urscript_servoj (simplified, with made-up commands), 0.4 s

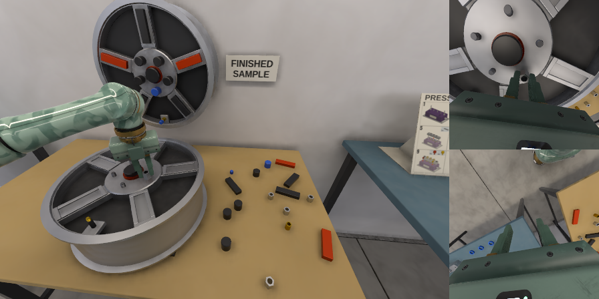R joints 115 84 -76 116 162 -147 94, 391 -421 282, 1 0 -100, 0 100 0, 50. L joints 99 73 -78 109 134 -122 -58, 463 389 187, 0 0 -100, 70 -71 0, 18. Torso joints 236. Base. Head 21 34. Camera 193 33 528, 77 30 -56, 37 -93 0
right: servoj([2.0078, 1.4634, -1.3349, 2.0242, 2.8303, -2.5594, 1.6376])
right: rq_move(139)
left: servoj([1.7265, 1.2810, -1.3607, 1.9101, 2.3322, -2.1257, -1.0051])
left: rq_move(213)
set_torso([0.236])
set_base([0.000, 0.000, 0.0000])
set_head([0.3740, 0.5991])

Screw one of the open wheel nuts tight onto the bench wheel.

right: servoj([2.0089, 1.4633, -1.3349, 2.0238, 2.8322, -2.5615, 1.6387])
left: servoj([1.6273, 1.2708, -1.2396, 1.9065, 2.3458, -2.1812, -1.8588])
left: rq_move(255)
set_base([0.000, 0.000, -0.0001])
set_head([0.3754, 0.6008])
